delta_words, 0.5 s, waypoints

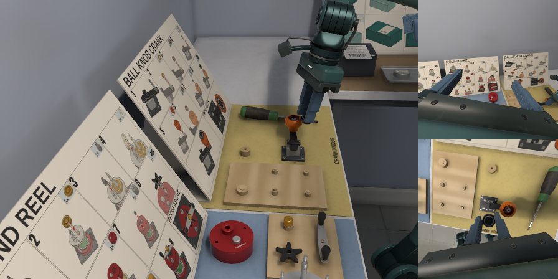R 191 442 809, -22 97 -5, -23 0 97, 28. L 212 137 429, -93 24 27, 33 24 91, 110. Camera 546, -3 52 85, 100 5 0

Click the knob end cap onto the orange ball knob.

R right 15 down 7 away 50 tipnear 2 cw 5 tipleft 6 close 28 L right 0 tipaway 0
